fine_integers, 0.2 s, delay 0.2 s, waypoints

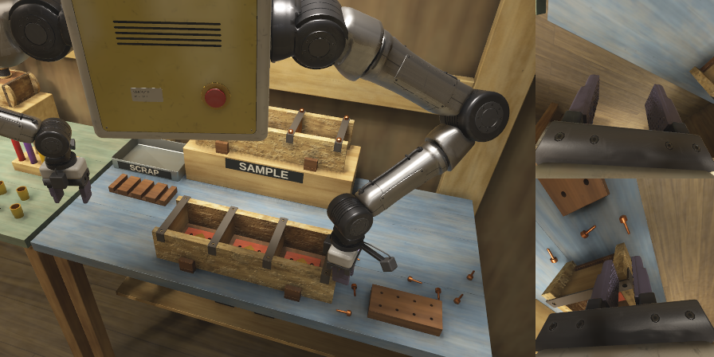R -69 -333 134, -3 -5 -100, -88 47 0, 21. L 129 344 190, 0 0 -100, 0 -100 0, 61. Base. Camera -714 -141 888, 80 -2 -60, 0 -100 2
-6861,-33332,13396,15991,-26487,457,2054,12929,34405,18985,-31412,-40,5,6097,0,0,0

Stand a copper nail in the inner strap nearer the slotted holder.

-8866,-37330,8396,18293,-25456,97,2054,12938,34439,19037,-31389,-268,-17,6097,-19,-27,-2
